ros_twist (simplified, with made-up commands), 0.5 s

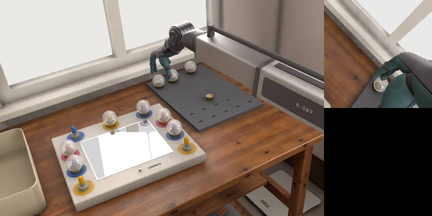R 858 -159 913, 8 -2 -100, 97 -21 9, 65, tips 15 8 122, 24 87 123, 6 87 123, -8 32 78, -19 33 71. Base. Camera 13 777 1566, 57 -62 -54, -77 -63 -10

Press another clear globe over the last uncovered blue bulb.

twist: {linear: {x: 0.135, y: -0.123, z: -0.037}, angular: {x: -0.01, y: -0.05, z: -0.07}}
gripper: {position: 0.065}
thumb: {thumb_x: 0.000, thumb_y: 0.000, thumb_z: 0.000}
index: {index_x: 0.000, index_y: 0.000, index_z: 0.000}
middle: {middle_x: 0.000, middle_y: 0.000, middle_z: 0.000}
ring: {ring_x: 0.000, ring_y: 0.000, ring_z: 0.000}
little: {little_x: 0.000, little_y: 0.000, little_z: 0.000}
cmd_vel: {linear: {x: 0.000, y: 0.000}, angular: {z: 0.000}}
